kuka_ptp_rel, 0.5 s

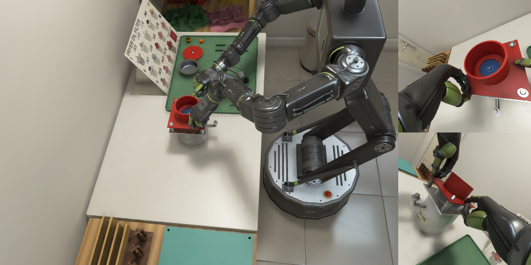R joints 54 23 -81 84 -3 -18 65, 570 66 875, 41 41 -81, 58 57 58, 0, tips 33 78 94, 28 110 121, 6 40 64, -10 38 58, -22 38 55. L joints 99 42 -119 104 53 -72 104, 535 237 924, -1 1 -100, -87 -50 0, 19, tips 16 -32 124, 24 -66 125, 5 -66 125, -10 -40 61, -21 -40 55. Torso joints 446. Base. Camera 331 1073 2087, 15 -56 -82, -99 -12 -9

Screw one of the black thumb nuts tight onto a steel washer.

R: PTP_REL {A1 -0.13, A2 -0.05, A3 0.07, A4 -0.22, A5 -0.12, A6 0.18, A7 0.01}
R: SET_index({index_x -0.2, index_y -1.0, index_z -0.3})
L: PTP_REL {A1 -2.24, A2 -6.76, A3 2.58, A4 -5.28, A5 5.65, A6 -13.95, A7 16.69}
L: GRIP(23.5)
L: SET_thumb({thumb_x 0.5, thumb_y 14.6, thumb_z 4.1})
L: SET_index({index_x 0.8, index_y -7.1, index_z 1.9})
L: SET_middle({middle_x 0.1, middle_y -7.0, middle_z 2.0})
L: SET_ring({ring_x 0.1, ring_y 0.3, ring_z 2.4})
L: SET_little({little_x 0.2, little_y 0.2, little_z 1.6})
SET_torso({t1 0.9})
